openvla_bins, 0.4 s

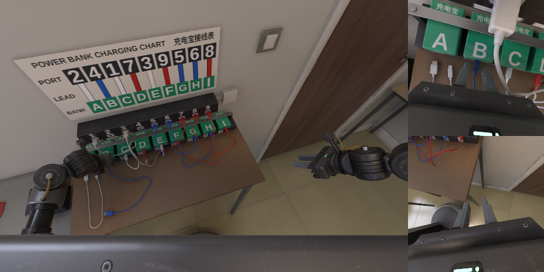R 350 92 671, -40 10 91, 73 -57 38, 27. L -421 114 788, -15 12 98, 95 -26 17, 29. Base. Head 0 56. Camera 771, 0 -56 -83

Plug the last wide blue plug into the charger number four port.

128 128 128 128 128 128 63 133 135 111 136 120 123 67 128 128 128 128 128
